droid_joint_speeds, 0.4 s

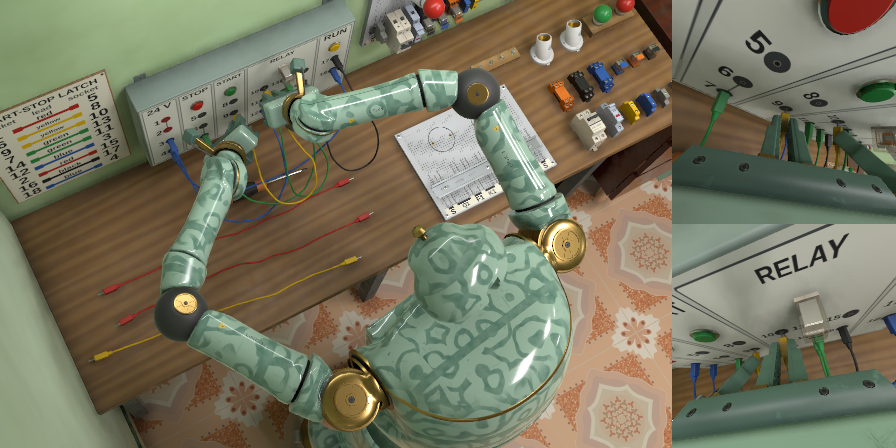R joints 125 8 -113 82 -129 76 -109, 666 -22 1041, 69 -3 -73, -15 -98 -10, 11. L joints 111 32 -109 89 -114 26 -105, 679 55 989, 61 -56 -56, -11 -76 64, 11. Torso joints 256. Base. Camera 17 493 2606, 21 -27 -94, -60 -79 10

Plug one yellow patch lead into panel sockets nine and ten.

[-0.08, -0.06, -0.02, -0.23, 0.01, -0.08, -0.10, 1.00, -0.05, -0.11, 0.00, -0.22, 0.11, -0.06, -0.10, 1.00, 0.000, -0.001, 0.000, 0.001]
